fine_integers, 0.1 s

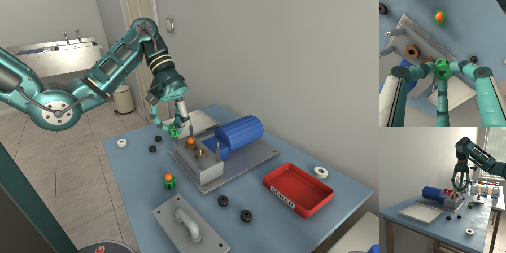R 370 315 149, 1 1 -100, -88 48 0, 28, tips 0 -23 152, 19 11 152, -19 11 152. Base. Camera 591 -112 435, -32 79 -52, 94 33 -6
37044,31533,14888,-16015,26930,38,2818,0,-2257,15185,1935,1117,15222,-1928,1113,15224,0,0,0

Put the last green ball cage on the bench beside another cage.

33458,29150,12474,-16360,26827,2,1300,0,-1323,14799,649,425,14550,-627,363,14623,0,0,0
